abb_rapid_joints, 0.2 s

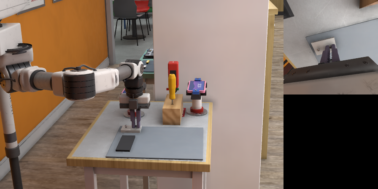R joints 43 95 -94 120 -88 84 -11, 646 120 32, 1 -1 -100, 100 -4 1, 8. Torso joints 631. Base. Camera 859 -1476 665, -11 95 -30, 99 11 -3
MoveAbsJ [43.1,95.4,-94.1,119.9,-87.9,83.9,-11.1], vmax, fine, tool0;
g_MoveTo 8.1;
Set_torso [630.7];
Set_base [0.0,0.0,0.0];

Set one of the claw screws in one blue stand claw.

MoveAbsJ [43.2,96.9,-91.6,119.9,-85.3,85.3,-11.2], vmax, fine, tool0;
g_MoveTo 0.4;
Set_base [-0.2,0.1,0.0];
